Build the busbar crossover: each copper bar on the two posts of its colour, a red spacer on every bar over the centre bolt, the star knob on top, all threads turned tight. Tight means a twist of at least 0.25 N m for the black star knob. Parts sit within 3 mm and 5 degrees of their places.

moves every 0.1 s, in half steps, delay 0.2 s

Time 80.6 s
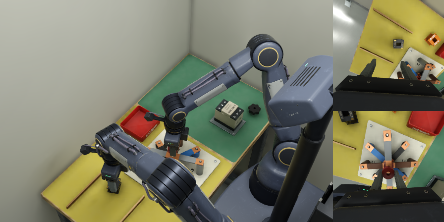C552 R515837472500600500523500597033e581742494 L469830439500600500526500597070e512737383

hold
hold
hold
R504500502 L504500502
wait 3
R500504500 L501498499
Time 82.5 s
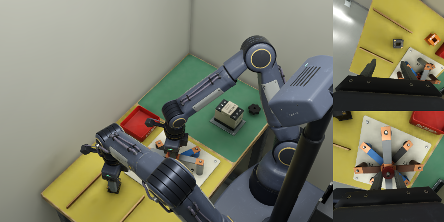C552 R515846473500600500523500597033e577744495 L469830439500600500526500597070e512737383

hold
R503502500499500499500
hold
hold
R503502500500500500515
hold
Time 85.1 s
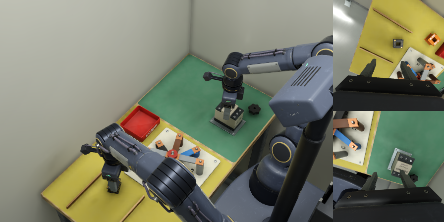C552 R566833514500600499523501597065e626735484 L469830439500600500526500597070e512737383

R588510569
R580530563
R571548554
R552564539
R530566521
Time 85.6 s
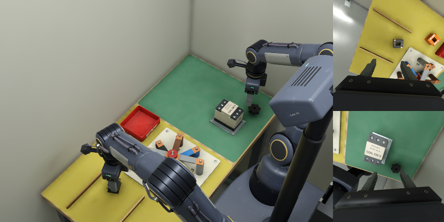C552 R586836530500600499523501597065e629734480 L469830439500600500526500597070e512737383

R514556509
R507544502
R503528500
R501518499
R500510497500502500500
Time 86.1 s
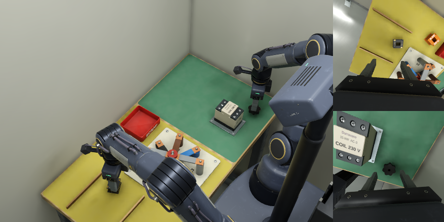C552 R594852536500600500523500597065e623736490 L469830439500600500526500597070e512737383

hold
hold
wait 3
R499498499
hold
hold
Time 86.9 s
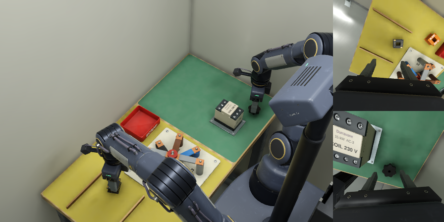C552 R594854536500600500524500597065e622737492 L469830439500600500526500597070e512737383

hold
R504510499
R507522499501500501500
R506536500
R506542500
R503536500
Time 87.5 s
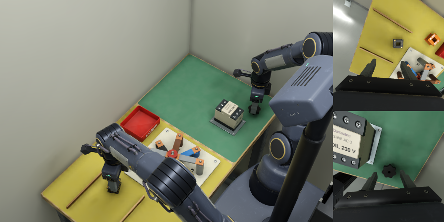C552 R594856536500600500524500597065e622738494 L469830439500600500526500597070e512737383

R501524499
R500512497
hold
R501500499
R501500499500500500460
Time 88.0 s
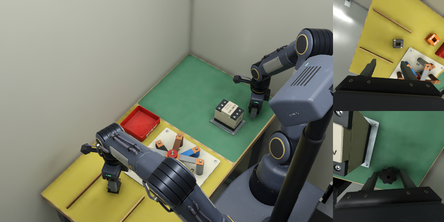C552 R595864537500600500524500597065e619740500 L469830439500600500526500597070e512737383

R501500499500500500460
R501498499500500500460
hold
R501498499501500499460
R499498499501500499490
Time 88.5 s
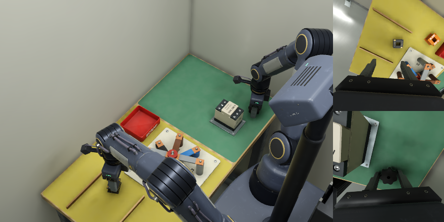C552 R595864537500600500524500597046e618740500 L469830439500600500526500597070e512737383

R499498499500500500490
R501498499500500500490
hold
hold
hold
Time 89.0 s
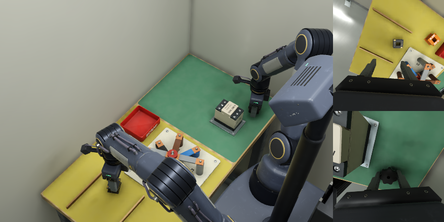C552 R595864537500600500524500597045e618740500 L469830439500600500526500597070e512737383

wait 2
R500482497
R500460497500500503500
R500428497
R499402496500496500500
R486390488500480500500
R473396476500462500500
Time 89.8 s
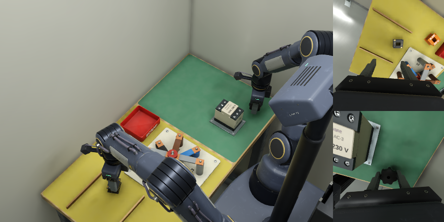C552 R595857536499600500524500597045e622738494 L469830439500600500526500597070e512737383

R452420460500436500500
R436446448500414500500
R426472440499402499500
R423490440500400500500
R425498439500400500500
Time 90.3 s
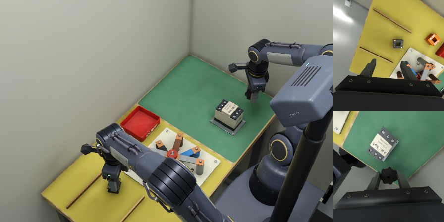C552 R585834529499600501481499598045e630734478 L469830439500600500526500597070e512737383

R423500437500398500500
R425498439500400500500
R422498439499398501500
R426498440499400501500
R426500440499400501500
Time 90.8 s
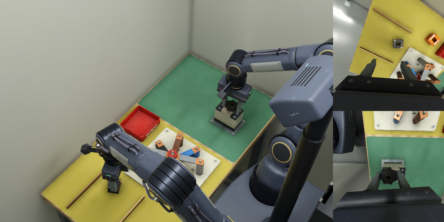C552 R567832515500600501415500553045e626735484 L469830439500600500526500597070e512737383

R426500440501402501500
R425498439501400501500
R423498437499400501500e439514540
R425498439499400501500
R429498443500404500500
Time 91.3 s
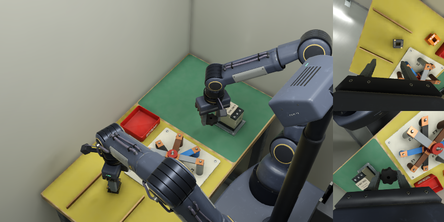C552 R546832498500600501410500457045e614736492 L469830439500600500526500597070e512737383

R429498443501404501500
R436498448499414501500
R445498455499426501500
R453498461500436500500
R462500467501444501500
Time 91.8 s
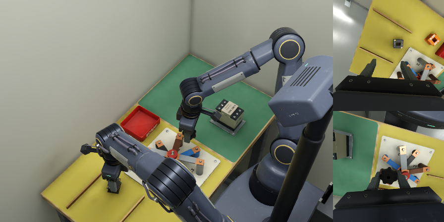C552 R527832483500600500474500404045e596741500 L469830439500600500526500597070e512737383

R467500473501454501500
R473500476500462500500
R478502482500470500500
R484504485499478501500e475522517
R491508490499486501500e481524523
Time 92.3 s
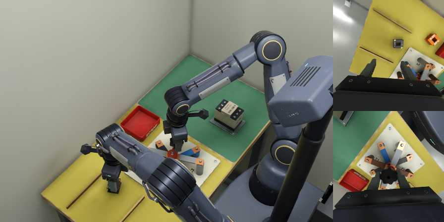C552 R516832475500600500522500402045e584746503 L469830439500600500526500597070e512737383

R496510496500492500500e485518516
R500508497
R501504499
hold
R503502500
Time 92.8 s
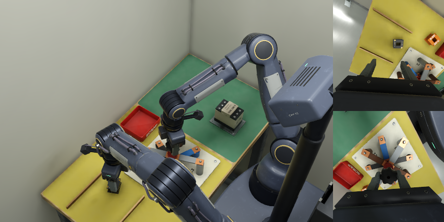C552 R513834473500600500534500406045e579750506 L469830439500600500526500597070e512737383

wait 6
R503498500
hold
hold
hold
R503504500
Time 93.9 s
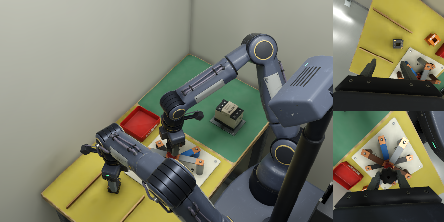C552 R513835473500600500534500406045e579750506 L469830439500600500526500597070e512737383

R503510500
R504514502
R503514500
R503514500500500500500
R501514499
R501510499
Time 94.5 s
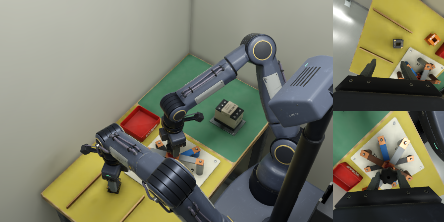C552 R514838473500600500534500406045e579751507 L469830439500600500526500597070e512737383

R501506499
hold
hold
R503502500500548500500
R504502499500596500500
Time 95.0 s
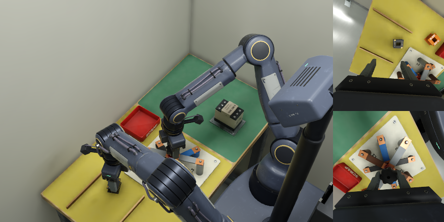C552 R514840473500600500534500406045e578751507 L469830439500600500526500597070e512737383

R504502499500622500500
R503502497500622500500
R501502499500624500500
R501502499500624500500
R501502499500622500500
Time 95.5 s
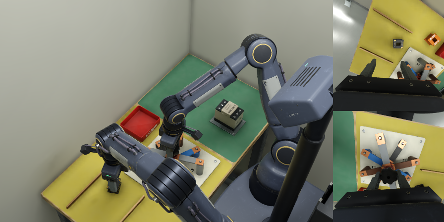C552 R514840473500600500450500414045e578747501 L469830439500600500526500597070e512737383

R503502500500620500500
R503502500500622500500
R503502500500622500500
R503502500500624500500
R503502500500622500500
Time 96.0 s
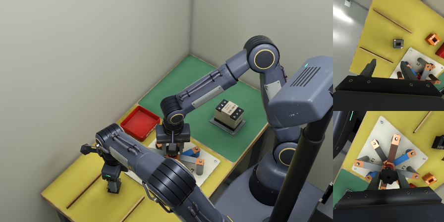C552 R513840473500600500400500505045e579743493 L469830439500600500526500597070e512737383

R503502500500624500500
R503502500500622500500
R503502500500624500500
R503502500500622500500
R503502500500624500500
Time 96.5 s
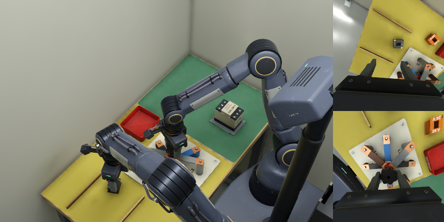C552 R513840473500600500449500586045e579740485 L469830439500600500526500597070e512737383

R503502500500624500500
R503502500500624500500
R503502500500624500500
R503502500500622500500
R503502500500624500500
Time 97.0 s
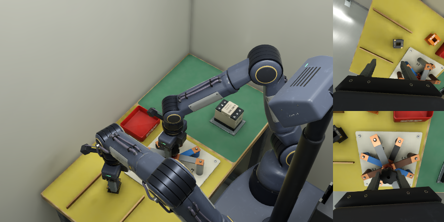C552 R513840473500600500562500579045e578737477 L469830439500600500526500597070e512737383

R503502500500624500500
R504502499500624500500
R504502499500624500500
R504502499500624500500
R504502499500626500500
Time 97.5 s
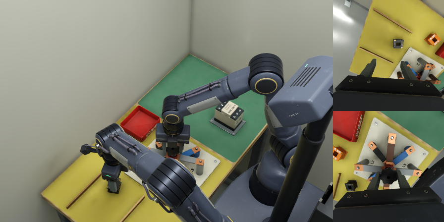C552 R513840473500600500598500481045e577736467 L469830439500600500526500597070e512737383

R504502499500622500500e487506444
R504502499500622500500
R504502499500624500500
R504504499500622500500e476524416
R504504499500616500500e466542384
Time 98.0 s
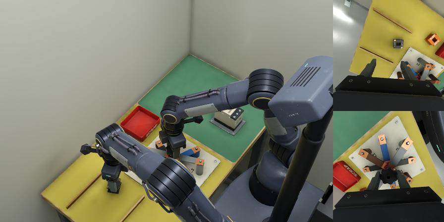C552 R514840473500600500538500407045e575737454 L469830439500600500526500597070e512737383

R503502500500574500500
R503502500500530500500e486520464
hold
hold
R503502500500500500516
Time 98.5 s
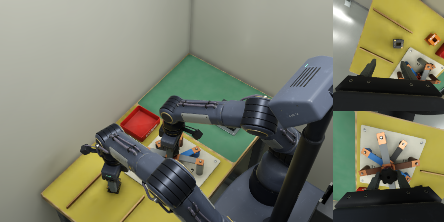C552 R514840473500600500463500407045e571743435 L469830439500600500526500597070e512737383

hold
hold
hold
hold
hold
R503498500500492500500
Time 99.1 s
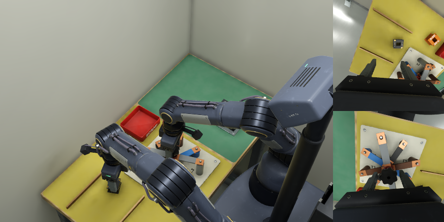C552 R514841473500600500463500407061e571743435 L469830439500600500526500597070e512737383

R503498500500450500500
R503500500500404500500
R503500500500380500500
R503498500500378500500
R501498501500378500500
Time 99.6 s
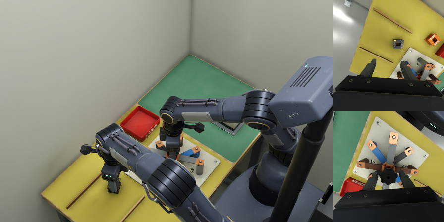C552 R514841473500600500508500400061e572741440 L469830439500600500526500597070e512737383

R501498501500376500500
R501498501500374500500
R503498500499376499500
R503498500499374499500
R500500500499374501500
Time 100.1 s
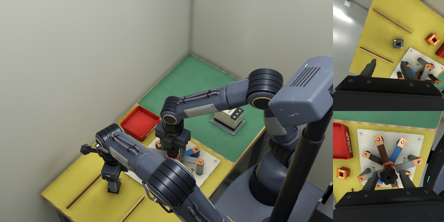C552 R514841473500600501588500453061e575737454 L469830439500600500526500597070e512737383

R500500500499376501500
R501498499500376500500
R501498499500376500500
R501498499500376500500
R503500500500376500500
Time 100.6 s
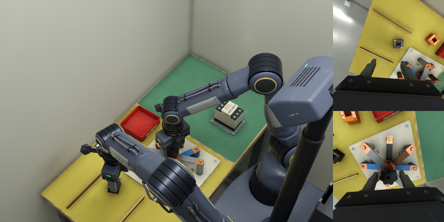C552 R513841473500600500580500560061e577737467 L469830439500600500526500597070e512737383

R503500500500376500500e500506533
R504500499500376500500
R503498497500378500500
R503498497500376500500
R501498499500374500500
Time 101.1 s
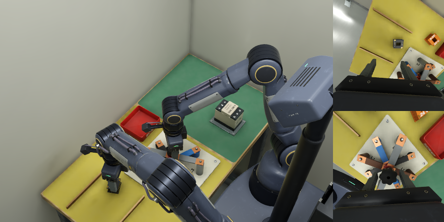C552 R513841473500600500481500598061e578738477 L469830439500600500526500597070e512737383

R503498500500374500500
R503500500500378500500
R504500499500374500500
R503500500500374500500
R503498500500376500500
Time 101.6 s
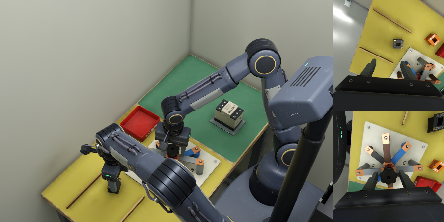C552 R514841473500600500401500515061e578740487 L469830439500600500526500597070e512737383

R503498500500376500500e498512527
R503500500500378500500
R501500499500384500460
R501500499500424500460
R501498499499468501460
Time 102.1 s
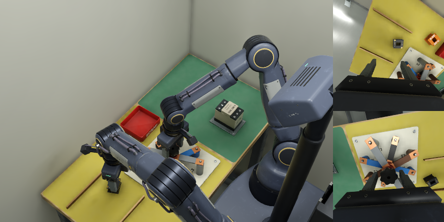C552 R514841473500600500442500418061e578743495 L469830439500600500526500597070e512737383

hold
R503498500500500500460
R503498500500502500490
R503498500500510500490
R503498500500550500490
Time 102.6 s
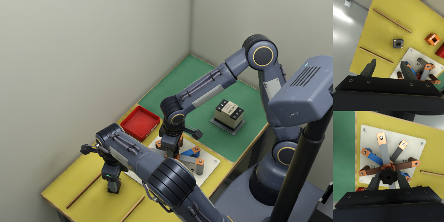C552 R514841473500600500464500407045e578745497 L469830439500600500526500597070e512737383

R501500499500596500500
R501500499501620499500
R501500499501622499500
R501500499500622500500
R503500500500624500500
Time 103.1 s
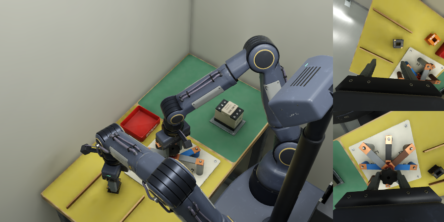C552 R514841473500600500413500451045e578743493 L469830439500600500526500597070e512737383

R503500500500626500500
R503500500500624500500
R503500500500626500500
R503500500500624500500e496490460
R503500500500626500500
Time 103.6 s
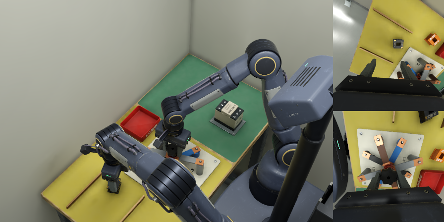C552 R513841473500600500417500556045e578740485 L469830439500600500526500597070e512737383

R503500500500624500500
R503500500500626500500
R503500500500622500500
R503500500500626500500
R503500500500626500500
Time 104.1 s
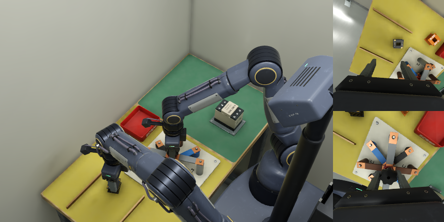C552 R513841473500600500515500599045e578737475 L469830439500600500526500597070e512737383

R503500500500626500500
R503500500500624500500
R503500500500622500500e492502450
R504500499500624500500
R504500499500624500500
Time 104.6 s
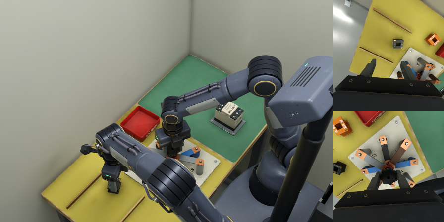C552 R513841473500600500592500539045e577736465 L469830439500600500526500597070e512737383

R504500499500624500500
R504500499500624500500
R504500499500626500500
R504500499500624500500
R503500500500624500500
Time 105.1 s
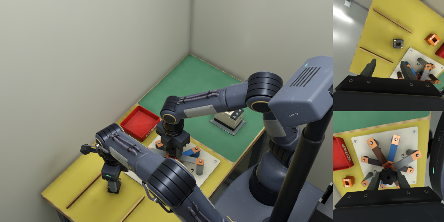C552 R514841473500600500575500434045e575738452 L469830439500600500526500597070e512737383

R503500500500624500500e480524434
R503500500501614499500e472540414
R503500500500574500500e476536433
hold
hold
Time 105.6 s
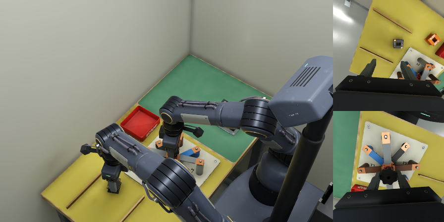C552 R514841473500600500468500405045e570744435 L469831439500600500526500597070e512737383

R503498500500500500500
hold
hold
R503498500500500500516
hold
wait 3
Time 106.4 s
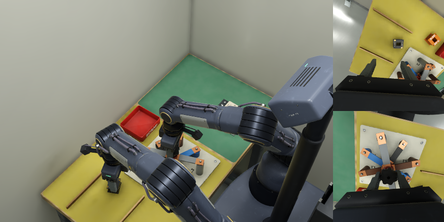C552 R514841473500600500463500407047e569746431 L469830439500600500526500597070e512737383

hold
R503500500500492500500
R503500500500450500500
R503500500500404500500
R503498500500382500500
R503498500500378500500
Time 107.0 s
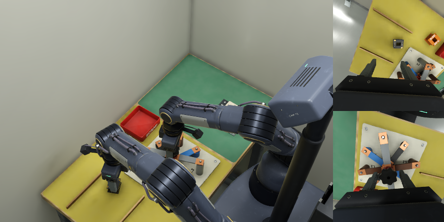C552 R514841473500600500476500403061e570745433 L469830439500600500526500597070e512737383

R503498500500374500500
R501500501499376501500
R503500500499376501500
R503498500500376500500
R501498499500378500500
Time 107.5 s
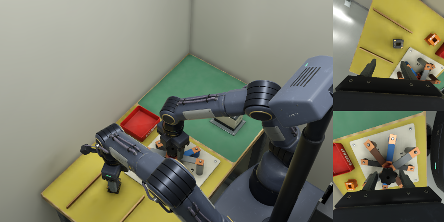C552 R514841473500600500576500435061e574739448 L469830439500600500526500597070e512737383

R501498499500376500500
R503498500500376500500
R503498500500376500500
R503500500499378499500e503502538
R501500499499378499500
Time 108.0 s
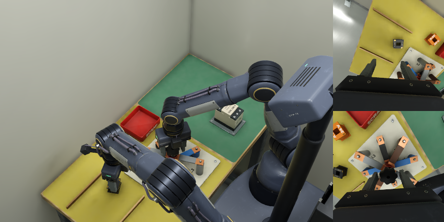C552 R514841473500600500595500530061e576736462 L469830439500600500526500597070e512737383

R501498499500378500500
R503498500499374501500
R503498500500378500500
R503500500500378500500
R501500499500378500500
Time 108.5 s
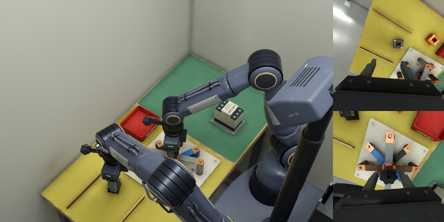C552 R513841473500600500514500599061e578737473 L469830439500600500526500597070e512737383

R503500500500376500500
R503498500500374500500
R503498500500374500500e500508530
R501498499500376500500
R501500499500378500500
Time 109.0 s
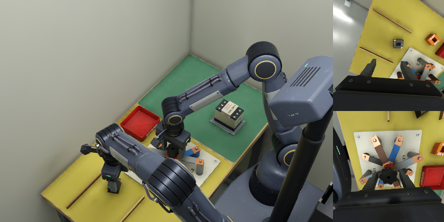C552 R514841473500600500412500547061e578739483 L469830439500600500526500597070e512737383

R503500500500374500500
R503498500500378500500
R503498500500376500500
R503500500500384500460
R501500499500426500460
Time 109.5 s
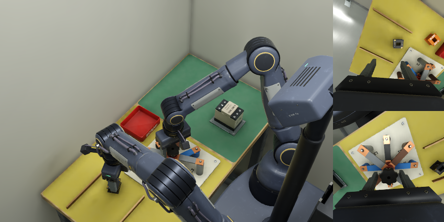C552 R514841473500600500420500440061e578742491 L469830439500600500526500597070e512737383

R501498499500474500460
R501498499500496500460
R503498500500500500490
R503498500500500500490
R503498500500510500490
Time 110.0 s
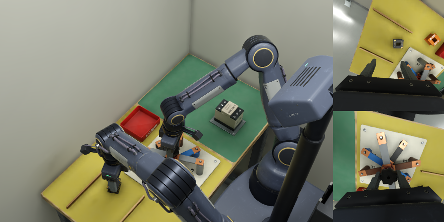C552 R514841473500600501463501407046e578744495 L469830439500600500526500597070e512737383

R503498500500550500500
R503498500500596500500
R503500500500620500500e500484465
R503500500500626500500
R503500500500624500500
